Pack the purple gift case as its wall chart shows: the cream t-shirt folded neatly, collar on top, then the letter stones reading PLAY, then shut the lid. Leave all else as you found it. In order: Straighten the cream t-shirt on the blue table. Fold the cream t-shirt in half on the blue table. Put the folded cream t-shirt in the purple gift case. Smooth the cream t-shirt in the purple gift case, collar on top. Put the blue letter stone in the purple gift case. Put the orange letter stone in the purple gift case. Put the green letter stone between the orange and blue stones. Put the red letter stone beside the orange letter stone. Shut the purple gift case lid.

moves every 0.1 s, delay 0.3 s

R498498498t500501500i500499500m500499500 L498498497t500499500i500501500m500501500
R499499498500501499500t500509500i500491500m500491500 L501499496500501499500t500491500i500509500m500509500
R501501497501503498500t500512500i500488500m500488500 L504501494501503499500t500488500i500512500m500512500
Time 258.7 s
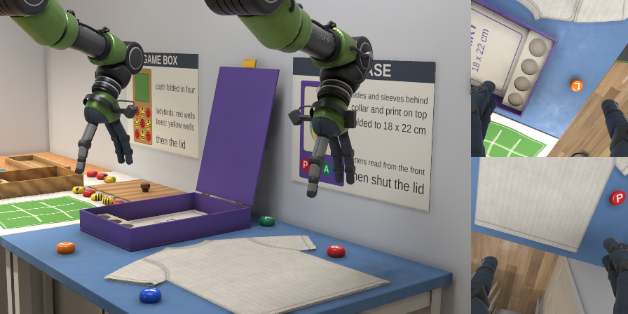C509 R542560584500600500551500586126t500425646i512574647m488574647e501474534 L428562653500600500449500414126t500575645i512426647m488426647e397473597

R503503497501505496500t500511500i500489500m500489500 L510503491501507498500t500489500i500511500m500511500
R505506496502508494500t500510499i500490499m500490499 L515506487502510497500t500489500i500511500m500511500
R508507496502511491500t500511500i500489500m500489500 L522507484502513496500t500489500i500511500m500511500
R509510495503514490500t500511500i500489500m500489500 L527509480503516495500t500489500i500511500m500511500
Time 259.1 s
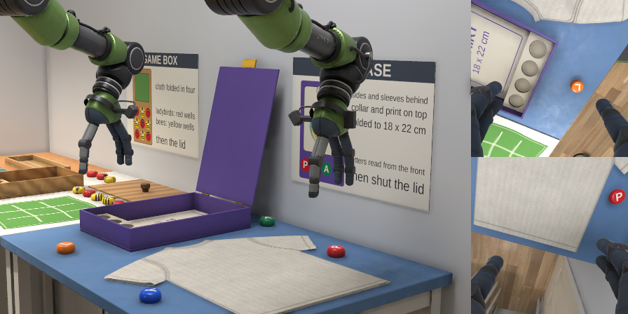C509 R542560585501600500552499585112t500434646i512564647m488564647e501474534 L429563652501600500447500415113t500566646i512436647m488436647e398473597

R510511494503516488500t500512500i500488500m500488500 L531511475503520495500t500489500i500511500m500511500
R511511493504518488500t500511500i500489500m500489500 L533512471503522494500t500489500i500511500m500511500
R511511491504520487500t500511500i500489500m500489500 L534512468503524494500t500489500i500511500m500511500
R511510490504521487500t500511500i500488500m500488500 L533512466502524494500t500489500i500511500m500511500
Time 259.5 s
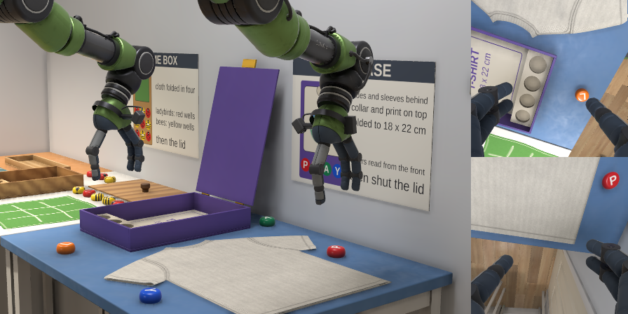C509 R545563584510599502562492578088t500447646i512552647m488552647e500478532 L436566648505600502436505424088t500553646i512448647m488448647e400476593

R509509489504522488500t500512500i500488500m500488500 L532511464502525494500t500489500i500512500m500512500
R508508488505522488500t500512500i500488500m500488500 L530511462502525494500t500488500i500512500m500512500
R506507487505522489500t500512500i500488500m500488500 L528510461502525494500t500488500i500512500m500512500
R505506486505522489500i500492500m500492500 L526509459502525495500t500495499i500504499m500504499
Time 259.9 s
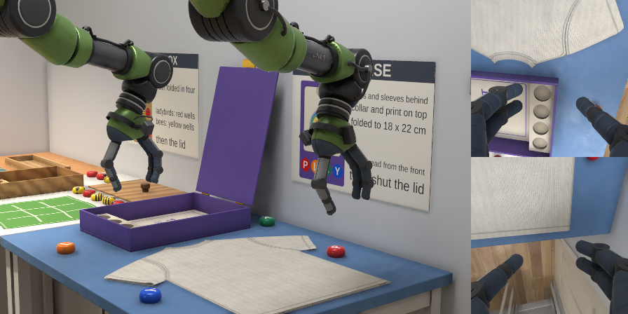C509 R549567582524597502575480562062t500460646i512539647m488539647e497484527 L447570638512599503419511443063t500541646i512460647m488460647e403483584

R504505485505522490500t500509498i500493499m500493499 L523507458502525495500t500485496i500512497m500512497
R502504484505523491500t500504500i500496500m500496500 L521507458502524496500t500495499i500504499m500504499
R501503483505523492500t500508498i500494499m500494499 L518506457502524496500t500488497i500509498m500509498
R499503483505523492500t500515495i500487497m500487497 L516505456502525496500t500504502i500498502m500498502
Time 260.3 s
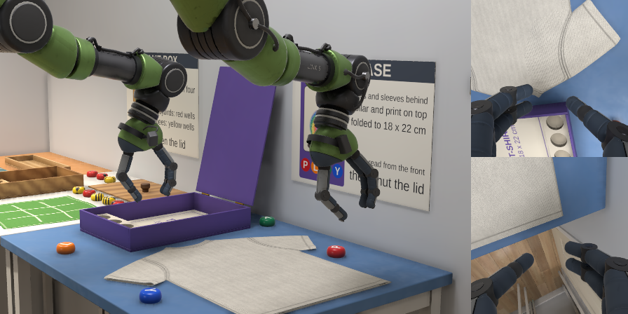C509 R552569578536593499585467541037t500472646i512527647m488527647e494490521 L457573626518598501407517468041t500529646i512471647m488471647e404489574

R498502482506523493500t500504499i500496499m500496499 L513504455502525496500i500497501m500497501
R496501481506524493500t500496502i500502501m500502501 L511503455502525497500t500507502
R495500481506524494500 L508502455502525497500
R493500480506524494500i500504501m500504501 L506501455502525498500
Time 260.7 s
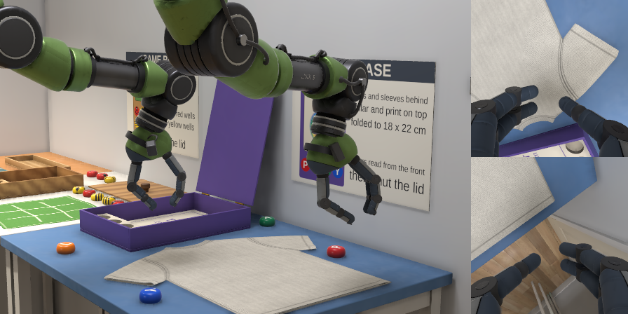C509 R553571572544590494589458517017t500484643i512518645m488518645e490496514 L463575612522598497403522494028t500522644i512477646m488477646e402495564

R492499480506524495500 L503500455501525498500
R490499480507524496500 L501499455502525498500
R488498480507524496500 L498498455502525499500
R487497480507524497500 L495497456502525499500
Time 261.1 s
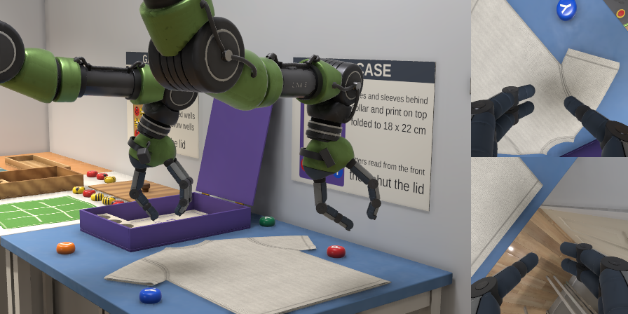C509 R552571566547587487587452490027t500477646i512522647m488522647e485501508 L466576598523597493405524522036t500527645i512474646m488474646e398501554

R485497480507524498500 L493496457502525499500
R484496481508524498500 L491495458502524499500
R483496481508524499500 L489494459502524500500
R482495481508524500500 L487493460503524500500
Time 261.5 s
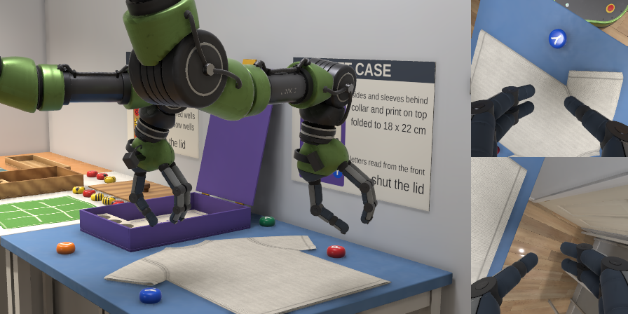C509 R549571560546587482579450464028t500477646i512522646m488522646e479505501 L466576584522597489415524547036t500527645i512474646m488474646e392506546

R481494481508524500500 L485492461503525500500
R479493482508524501500 L483492462503525500500
R478492483509524501500 L481490464503524501500
R477492483509523502500 L479489465503524501500
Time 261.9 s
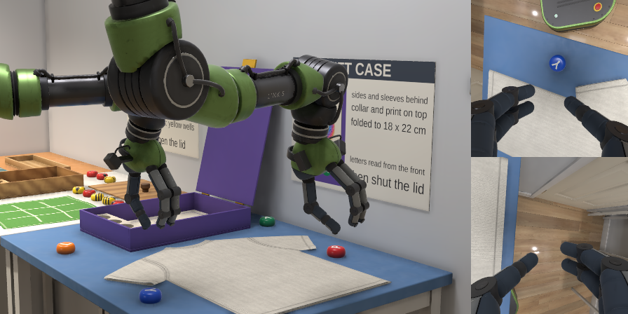C509 R544570555542588478568453443028t500477646i512522646m488522646e473509493 L464574572519597486429523566036t500527645i512474646m488474646e384509539

R476491484509523503500 L478488467504524501500
R475490485510523504500 L476487469504524501500
R475489486510523504500 L475486471505523502500
R474488487510523505500 L474484473505523502500
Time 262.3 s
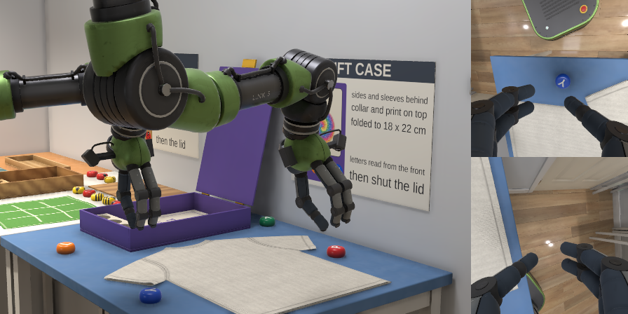C509 R537568548534591476548461421028t500477646i512522646m488522646e467511486 L457571559514598485452520585036t500527645i512474646m488474646e375511534

R473487488510522505500 L473483474505523502500
R472486489511522506500 L472482476505523502500
R472484490511522506500 L471481478505523502500
R472483490511521507500 L470480480505523502500
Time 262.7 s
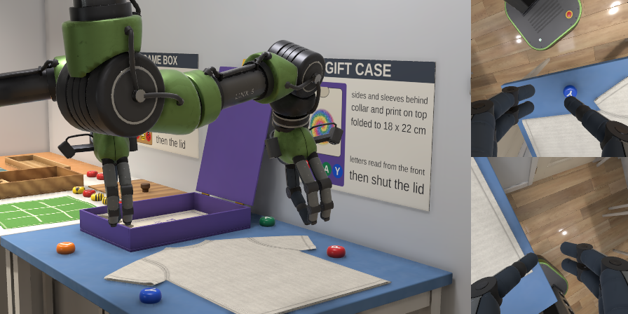C509 R529564544524595479528473408028t500477646i512522646m488522646e460512479 L450566550509599488475514596036t500527645i512474646m488474646e365512531

R472482492511520507500 L471479483506522502500
R473482493511519507500 L472480486506520502500
R476482494510517507500 L475481489505518502500
R479484495509515506500 L478483491504516502500
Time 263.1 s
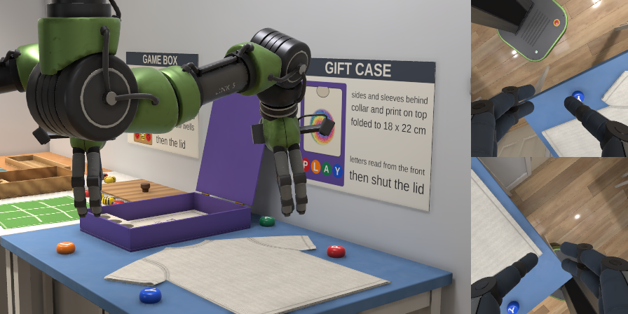C509 R520560541513598486506486401028t500477646i512522646m488522646e453512472 L441560543504600492500508600036t500527645i512474646m488474646e354512530

R483486497507512505500 L482485493504513501500
R487489497506509504500 L486488495503510501500
R491492498504506503500 L490492497
L495496498501503500500
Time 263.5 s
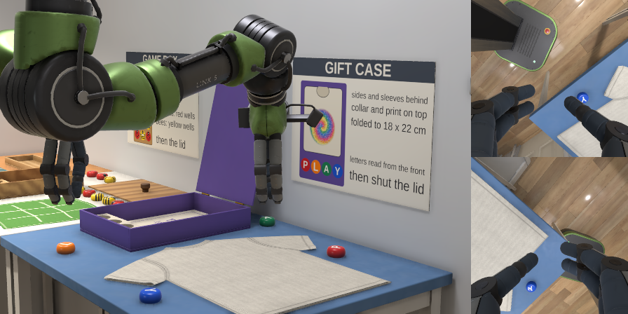C509 R512554540504600496488496401028t500477646i512522646m488522646e447512466 L433554540501600498520502598036t500527645i512474646m488474646e345511531

hold
R499499500
hold
hold
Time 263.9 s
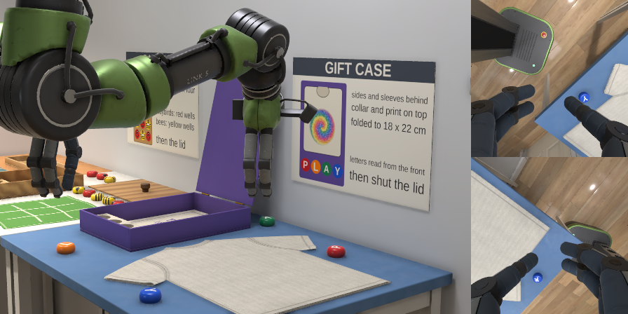C509 R509552539500600500481500402028t500477646i512522646m488522646e444511463 L430552539500600500527500596036t500527645i512474646m488474646e341510533

hold
hold
L498499499
R499499499
hold
L499500499
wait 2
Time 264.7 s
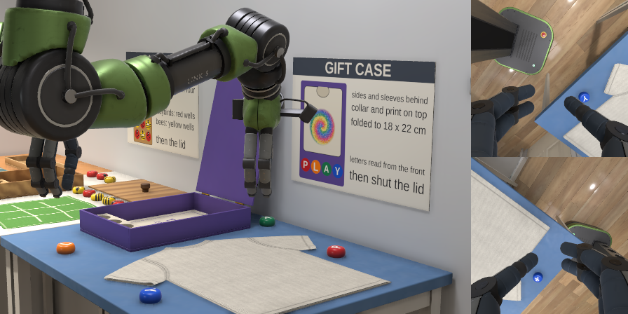C509 R509552539500600500481500402028t500477646i512522646m488522646e444511463 L430552539500600500527500596036t500527645i512474646m488474646e341510533

B500501499
B502506493
R499500499 B505516482
B510527468
B514537456
B517546446
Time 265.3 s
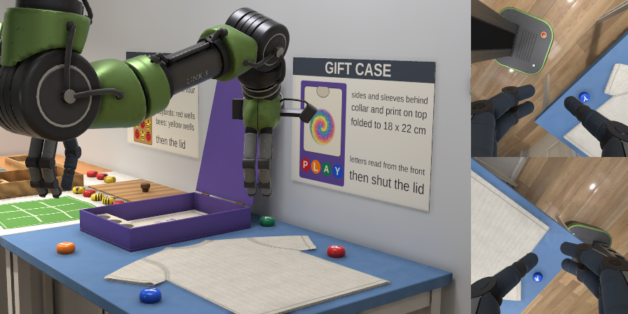C509 R509552539500600500481500402028t500477646i512522646m488522646e443511464 L430552539500600500527500596036t500527645i512474646m488474646e340510534

B520553437
B523558430
B525562425
B526564423
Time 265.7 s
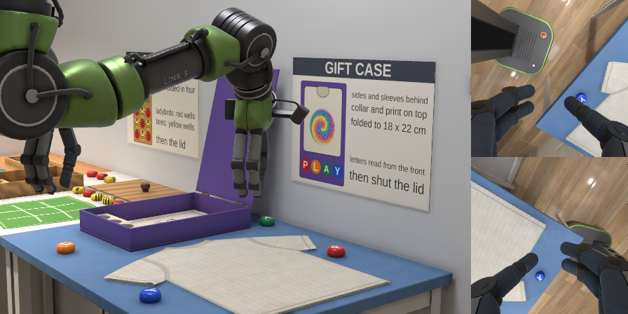C509 R505552537500600500469500405028t500477646i512522646m488522646e431511470 L426552546500600500539500592036t500527645i512474646m488474646e337510552

B526564422
B525562425
B523559429
B521553436
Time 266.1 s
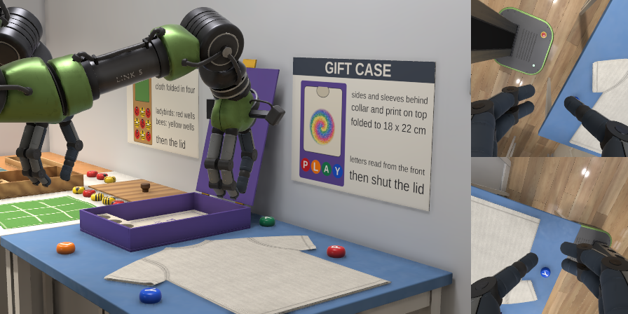C509 R498552535500600500450500414028t500477646i512522646m488522646e411511486 L423552561500600500557500582036t500527645i512474646m488474646e337510586

B518546444
B514538454
B510529465
B506518478
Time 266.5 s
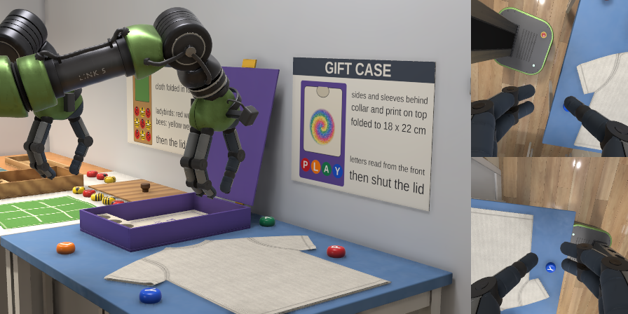C509 R490552536500600500433500426028t500477646i512522646m488522646e396511505 L422552577500600500573500568036t500527645i512474646m488474646e344510618

B503508491
hold
hold
hold
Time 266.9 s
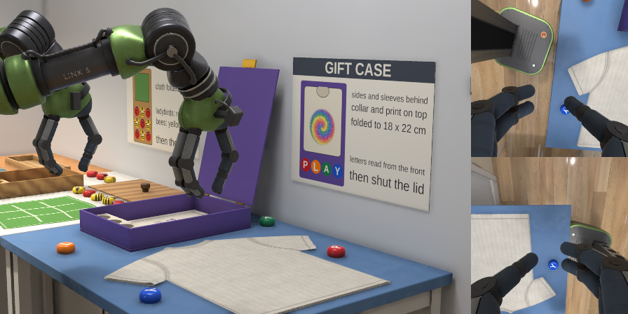C509 R487552537500600500425500434028t500477646i512522646m488522646e389511515 L424552585500600499580500560036t500527645i512474646m488474646e350510634

hold
hold
hold
hold
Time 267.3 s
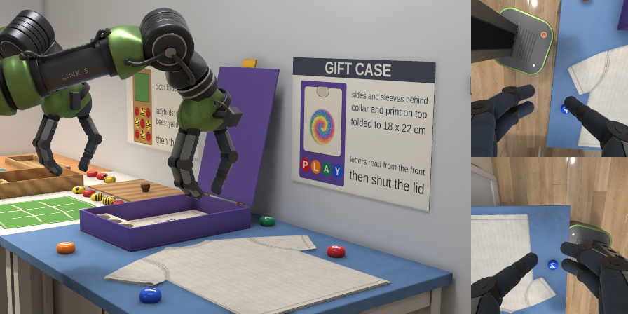C509 R487552536500600500425500434028t500477646i512522646m488522646e389511516 L424552584500600500580500560036t500527645i512474646m488474646e350510634

hold
hold
B501500500
B508501500
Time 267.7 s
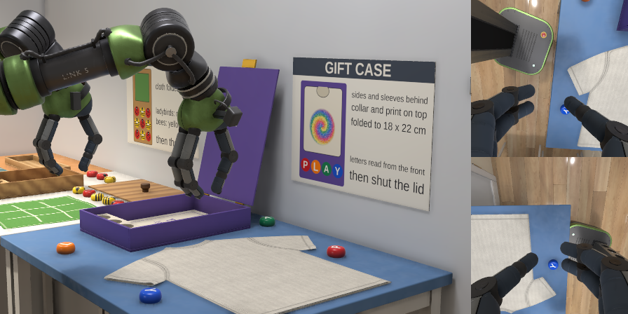C509 R487552536500600500425500434028t500477646i512522646m488522646e389511516 L424552585500600500580500560036t500527645i512474646m488474646e350510634

B522503500
B536505500
B544506500
B545506500
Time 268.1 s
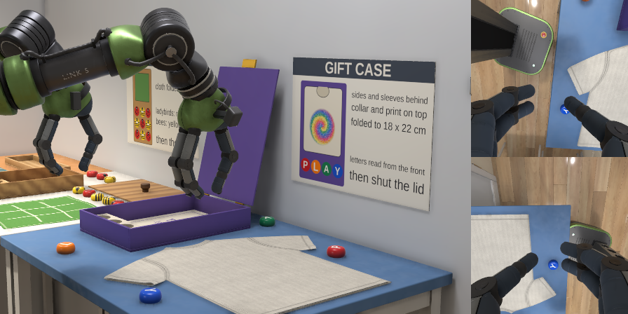C509 R488552536500600500425500434028t500477646i512522646m488522646e390511516 L425552584500600500580500560036t500527645i512474646m488474646e351510635

B538505500
B525503500
hold
hold
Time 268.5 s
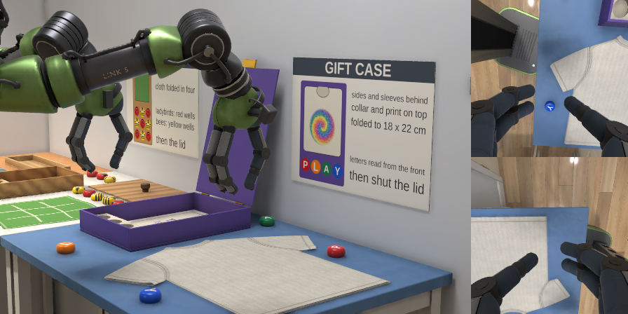C509 R503552545500600500425500434028t500477646i512522646m488522646e405511524 L440552593500600500580500560036t500527645i512474646m488474646e365510643

hold
hold
hold
hold
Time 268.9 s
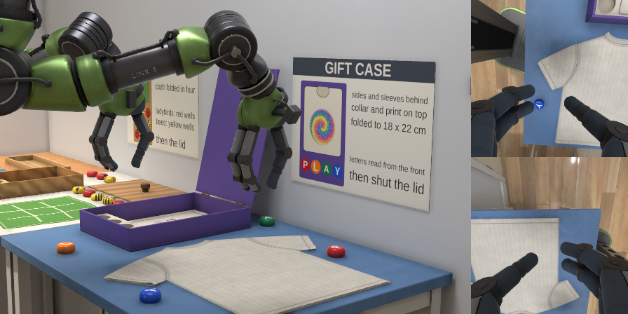C509 R510552549500600500425500434028t500477646i512522646m488522646e409511528 L447552597500600499580500560036t500527645i512474646m488474646e371510647

hold
hold
hold
hold
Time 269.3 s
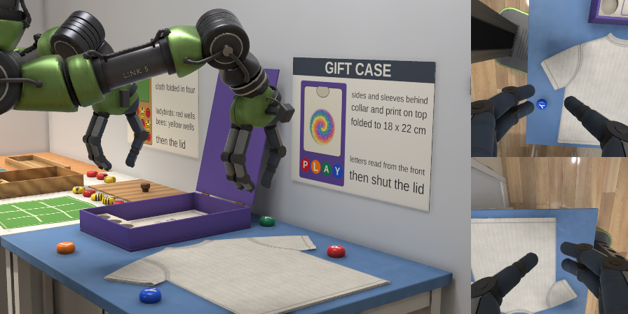C509 R508552547500600500425500434028t500477646i512522646m488522646e410511527 L445552596500600500580500560036t500527645i512474646m488474646e371510646

hold
hold
hold
R500501500 L500501501
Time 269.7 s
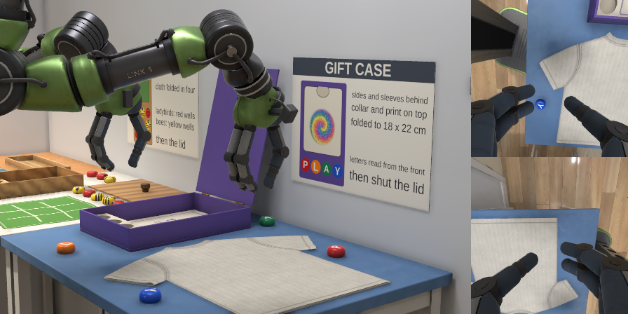C509 R508552548500600500425500434028t500477646i512522646m488522646e410511527 L445552596500600500580500560036t500527645i512474646m488474646e371510646

R499504500e500505500 L499504500e500505500
R498511500e500511500 L498511500e500511500
R498519500e500520500 L498519499e500520500
R499526500e500525500 L499527500e500525500
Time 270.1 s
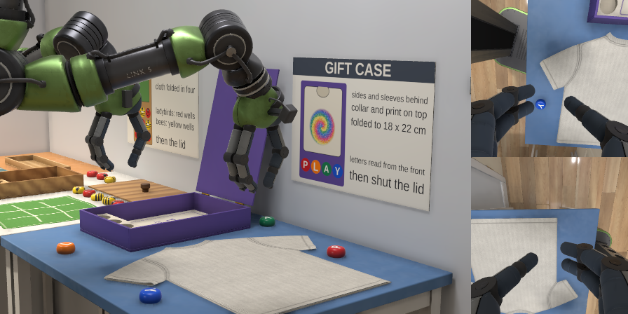C509 R508552548500600500425500434028t500477646i512522646m488522646e410511527 L445552596500600500580500560036t500527645i512474646m488474646e371510646

R499533500e499528500 L500534500e499528501
R500533500e499529500 L500533500e499528500
R500531500e499528500 L499531500e500528500
R500528500e500528500 L499528500e500528500
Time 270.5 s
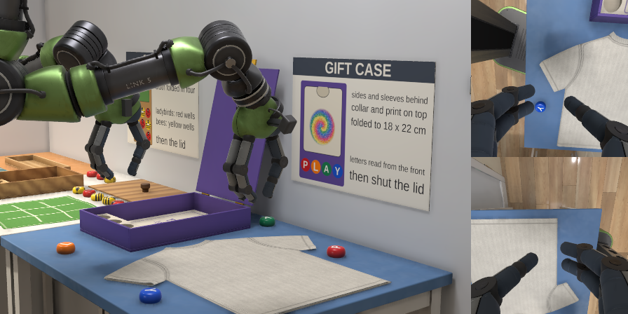C509 R508557548500600500425500434028t500477646i512522646m488522646e410516527 L445557596500600500580500560036t500527645i512474646m488474646e371515646

R499527500e500528500 L499527500e500528500
R499527500e500528500 L499527500e500528500
R499526500e500528500 L499526500e500528500
R499526500e500528500 L499527500e500528500
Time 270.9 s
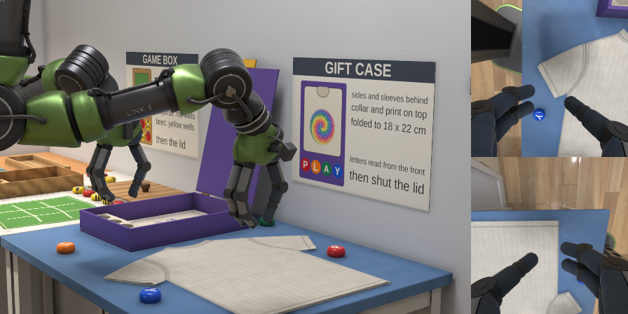C509 R508568548500600500425500434028t500477646i512522646m488522646e410525527 L445568596500600500580500560036t500527645i512474646m488474646e371524646

R499527500e500528500 L499528500e500528500
R499527500e500528500 L499527500e500528500
R499526500e500528500 L499526500e500528500
R499522500e501528500 L499522500e501528499
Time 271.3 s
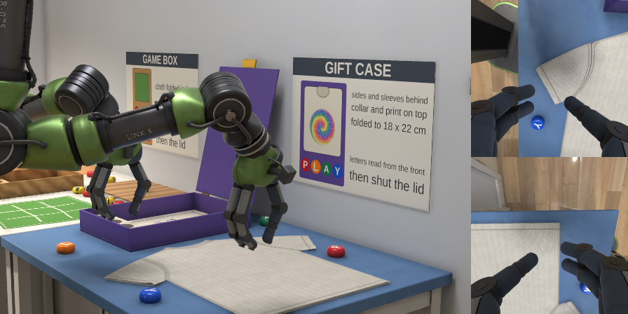C509 R508576548500600500425500434028t500477646i512522646m488522646e410534527 L445576596500600500580500560036t500527645i512474646m488474646e371533646

R499515500e501522500 L499515500e501523499
hold
hold
hold
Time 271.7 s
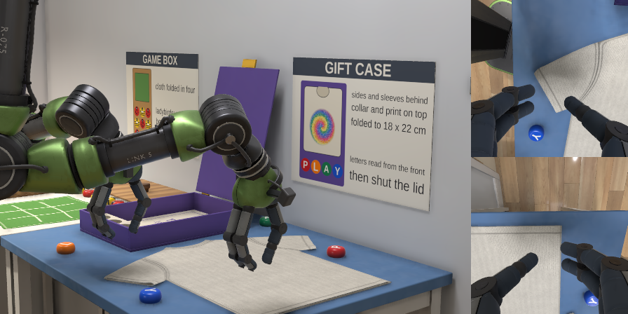C509 R508585548500600500425500434028t500477646i512522646m488522646e410543527 L445585596500600500580500560036t500527645i512474646m488474646e371542646

hold
R499504500 L500504500500501500500
R500507500 L500508500500502500500
R500513500500501501500 L500513501500503500500
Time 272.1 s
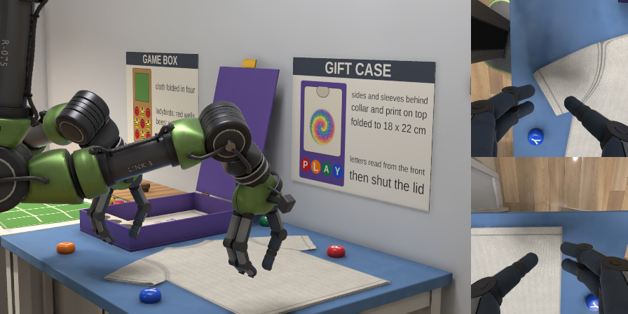C509 R508587548500600500425500434028t500477646i512522646m488522646e410546527 L445587596500600500580500560036t500527645i512474646m488474646e371545646

R500517499499501501500 L499517501499504501500
R500520499 L499520501499504501500
R500521499499501501500 L499521501499505501500
R500521500 L500522501499505501500
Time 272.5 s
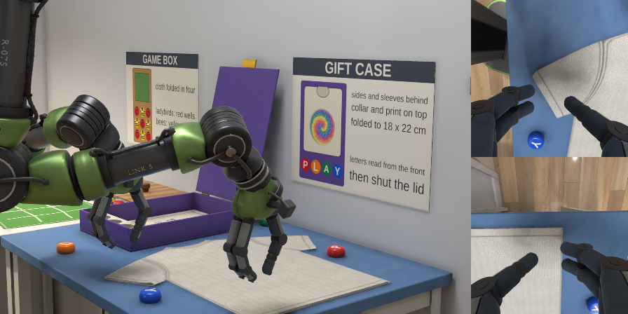C509 R508589548500600500425500434028t500477646i512522646m488522646e410546527 L445589596500600500581500558036t500527645i512474646m488474646e370545646

R500521500499501501500 L500521501499505500500
R500521500499501501500 L500522501499505501500
R500520499 L500521501499505501500
R500518499 L500518501500504501500
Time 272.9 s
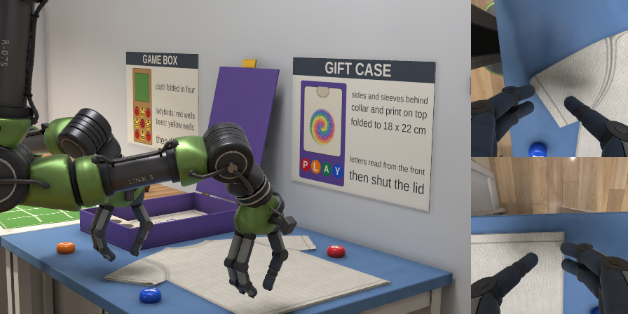C509 R508596548498600499424498435028t500477646i512522646m488522646e410546527 L445596596499600499584502554036t500527645i512474646m488474646e369545647

R500514500500501500500 L499514501500503500500
R499509500 L499508500
R499504500 L499504500
hold
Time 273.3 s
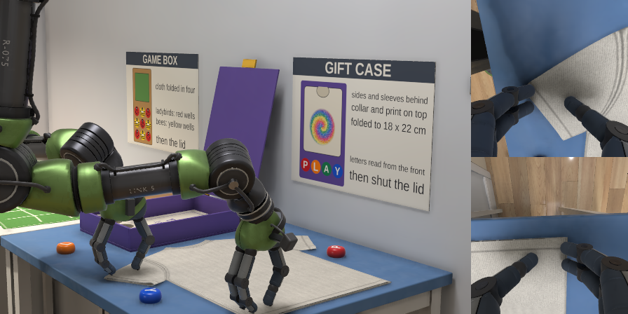C509 R508602547497600498424497435028t500477646i512522646m488522646e411546527 L445603597497600498587503549036t500527645i512474646m488474646e368545647

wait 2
R499501500 L500501500
R499502500 L500502500
R499503500 L499504500
R499504500 L499504500
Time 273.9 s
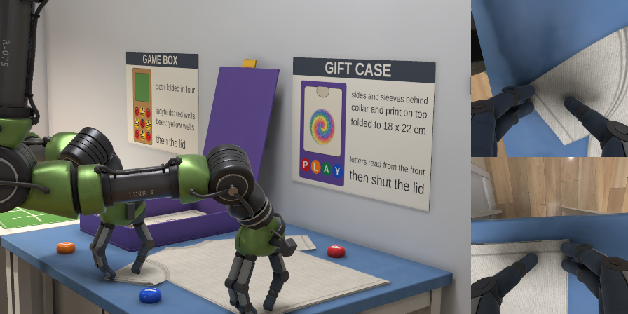C509 R508604547497600498423497436028t500477646i512522646m488522646e411546527 L445604597498600498587503548036t500527645i512474646m488474646e368545647

hold
hold
Rt500499500
R499503500499500501500
